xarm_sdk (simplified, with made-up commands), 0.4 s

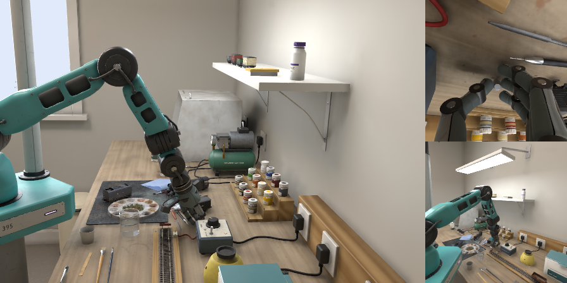R 357 469 24, 12 42 -90, -97 26 -1, 8, tips 0 -11 122, 19 9 122, 0 12 123, -19 9 122. Camera 1089 -433 565, -59 77 -24, 79 61 3
arm.set_servo_cartesian([356.6, 469.3, 24.3, -179.4, 26.1, -104.6])
arm.set_gripper_position(65)
arm.move_thumb(0.0, -10.8, 121.5)
arm.move_index(19.3, 9.2, 122.3)
arm.move_middle(0.0, 12.1, 122.9)
arm.move_ring(-19.3, 9.1, 122.3)

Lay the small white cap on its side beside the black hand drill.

arm.set_servo_cartesian([356.7, 468.1, 22.2, -179.4, 26.0, -104.5])
arm.set_gripper_position(32)
arm.move_thumb(0.0, -9.5, 121.2)
arm.move_index(19.3, 8.9, 122.2)
arm.move_middle(0.0, 9.5, 122.0)
arm.move_ring(-19.3, 8.8, 122.1)
